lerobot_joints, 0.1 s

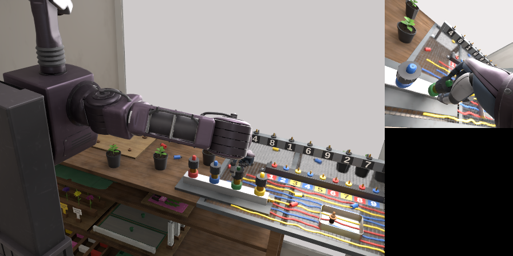R joints 100 81 -126 110 48 -39 58, 453 -371 117, -2 0 -100, 99 -11 -2, 28, tips 12 11 105, 13 67 105, 6 37 62, -9 34 55, -18 33 50. Torso joints 757. Base. Camera -481 -747 773, 76 46 -45, 54 -84 5
{"j1.pos": 100.0, "j2.pos": 81.2, "j3.pos": -126.5, "j4.pos": 110.1, "j5.pos": 48.0, "j6.pos": -39.5, "j7.pos": 58.0, "grip.pos": 35, "thumb_x.pos": 12.4, "thumb_y.pos": 11.2, "thumb_z.pos": 104.5, "index_x.pos": 12.7, "index_y.pos": 67.3, "index_z.pos": 105.1, "middle_x.pos": 5.5, "middle_y.pos": 36.9, "middle_z.pos": 62.0, "ring_x.pos": -8.6, "ring_y.pos": 34.0, "ring_z.pos": 55.3, "little_x.pos": -18.3, "little_y.pos": 33.4, "little_z.pos": 49.7, "t1.pos": 756.9, "forward.pos": 0.0, "left.pos": 0.0, "turn_left.pos": 0.0}

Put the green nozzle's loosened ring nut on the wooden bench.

{"j1.pos": 95.3, "j2.pos": 75.8, "j3.pos": -122.0, "j4.pos": 113.8, "j5.pos": 38.7, "j6.pos": -60.5, "j7.pos": 92.4, "grip.pos": 35, "thumb_x.pos": 12.3, "thumb_y.pos": 11.4, "thumb_z.pos": 104.5, "index_x.pos": 12.8, "index_y.pos": 66.8, "index_z.pos": 105.1, "middle_x.pos": 5.5, "middle_y.pos": 36.3, "middle_z.pos": 61.6, "ring_x.pos": -8.7, "ring_y.pos": 33.9, "ring_z.pos": 54.6, "little_x.pos": -17.4, "little_y.pos": 32.6, "little_z.pos": 49.5, "t1.pos": 756.9, "forward.pos": -0.1, "left.pos": 0.0, "turn_left.pos": 0.0}
